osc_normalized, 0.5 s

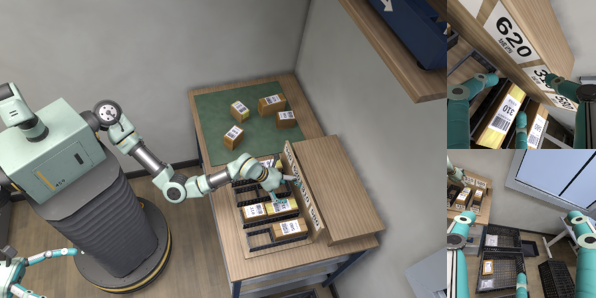R 484 -182 483, 73 59 -35, 61 -79 -5, 142, tips 0 -82 147, 71 41 147, -71 41 147. L 635 578 152, 53 50 -69, 48 49 73, 79, tips 0 48 146, 41 -24 147, -41 -24 146. Base. Camera 883 -16 1317, -40 39 -83, 70 71 -1

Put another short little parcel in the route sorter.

[0.000, 0.002, 0.000, 0.000, 0.000, 0.000, -1.00, 0.000, 0.000, 0.000, 0.000, 0.000, 0.000, 0.000, 0.000, 0.000, -0.647, 0.359, -0.028, 0.005, 0.000, -0.331, -0.12, 0.000, 0.000, 0.000, 0.000, 0.000, 0.000, 0.000, 0.000, 0.000, 0.000, 0.000, 0.000]
